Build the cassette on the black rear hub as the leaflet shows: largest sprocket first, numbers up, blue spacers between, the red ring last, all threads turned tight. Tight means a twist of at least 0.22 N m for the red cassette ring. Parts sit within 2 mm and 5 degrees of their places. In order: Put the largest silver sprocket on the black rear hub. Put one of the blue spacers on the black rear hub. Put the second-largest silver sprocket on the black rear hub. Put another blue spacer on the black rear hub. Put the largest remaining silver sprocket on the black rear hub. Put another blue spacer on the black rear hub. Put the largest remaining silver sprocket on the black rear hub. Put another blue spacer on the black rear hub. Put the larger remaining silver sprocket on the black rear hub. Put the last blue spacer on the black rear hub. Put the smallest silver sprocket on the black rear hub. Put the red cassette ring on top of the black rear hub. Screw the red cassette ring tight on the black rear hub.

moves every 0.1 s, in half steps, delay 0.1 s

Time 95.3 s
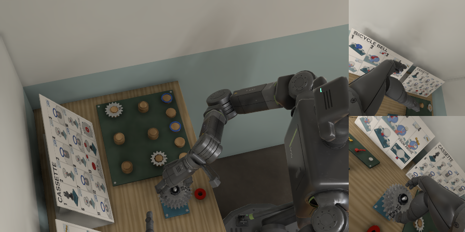C558 R504886421498600503408499462083t515498624i524596626m506596626r490540566l479539560e546875493 L474818362465534587579461547096t515512623i521394624m504394625r487393622l472396602e553860315

R502460551500504500500t500513500i500489500m500488500
R503474585500508500500t500511500i500489500m500488500
R504490606498512500500t500505500i500496500m500495500
R504510618498516500500t500503500i500496500m500497500
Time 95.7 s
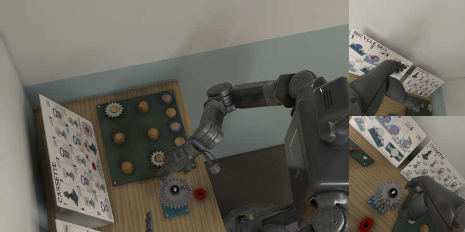C558 R504881435498600503406499466058t515511624i524584626m506583626r490540566l479539560e548873503 L474818362465534588579461547096t515512623i521394624m504394625r487393622l472396602e553860315

R504522618498518500500t500502500i500499500r500500499
R502534616500518500500r500500498l500500498
R503544612498518500500t499500500r500500501l500499500
R503552610498520500500t500502500i500498500m500498500r500500499l500500499
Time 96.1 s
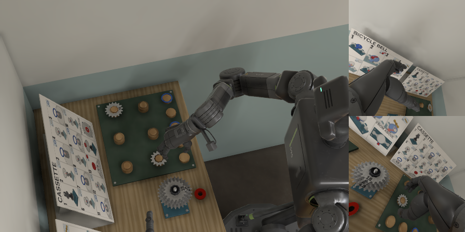C558 R504885455498600502403498476055t515512624i524583626m506582626r490540565l479539559e558874517 L474818362465534587579461547096t515512623i521394624m504394625r487393622l472396602e553860315

R503556610498520500500t500501500m500499500r500500501l500500501
R504556608500520500500t501500500
R502556604500518500500t500499500e600460584
R503554598500514500500
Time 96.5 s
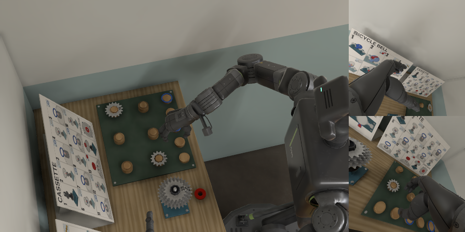C558 R504896479498600501401498490053t515513624i524581626m506581626r490540566l478539559e578871535 L474818362465534588579461547096t515512623i521394624m504394625r487393622l472396602e553860315

R502552591498512500500
R502546577
R502540563
R502532543
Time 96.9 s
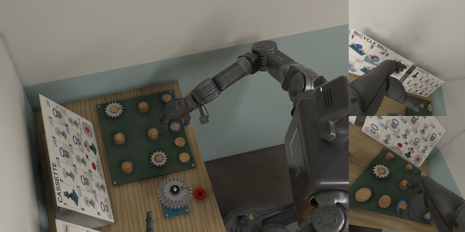C558 R504905495498600500400498495054t515512624i524581626m506581626r490540566l478539559e589865543 L474818362465534587579461547096t515512623i521394624m504394625r487393622l472396602e553860315

R502524529
R502516512
hold
hold
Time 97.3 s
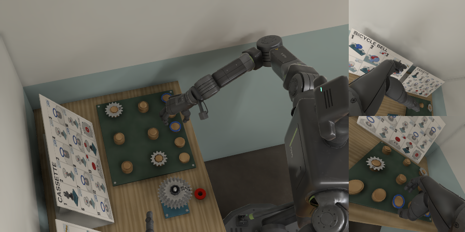C558 R504908499498600500400498495054t515512624i524581626m506581626r490540566l478539559e592863545 L474818362465534587579461547096t515512623i521394624m504394625r487393622l472396602e553860315

hold
hold
hold
R501502494
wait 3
R501516496
R501530494
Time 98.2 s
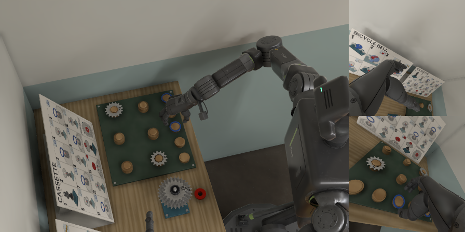C558 R504908499498600500400498495054t515512624i524581626m506581626r490540566l478539559e592864545 L474818362465534587579461547096t515512623i521394624m504394625r487393622l472396602e553860315

R503540494
R503540494
R503532496
R503526496
